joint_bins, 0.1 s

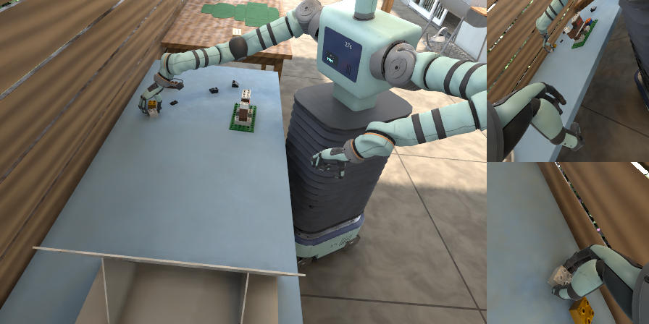R joints 58 36 -25 53 58 -63 28, 706 -309 759, 0 0 -100, 100 3 0, 30, tips 13 16 105, 18 59 106, 4 58 106. L joints 27 110 -47 135 105 -21 -20, 347 300 833, 0 0 -100, -58 82 0, 26, tips 14 -13 91, 13 -66 91, 5 -36 62. Torso joints 187. Base. Camera 921 790 1448, -39 -66 -65, -89 44 9

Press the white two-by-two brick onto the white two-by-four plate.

128 130 129 132 129 124 131 38 129 136 125 128 123 126 128 126 126 128 128 128 128 128 128 128 82 128 128 128 128 128 128 128 128 128 128 128 128 128
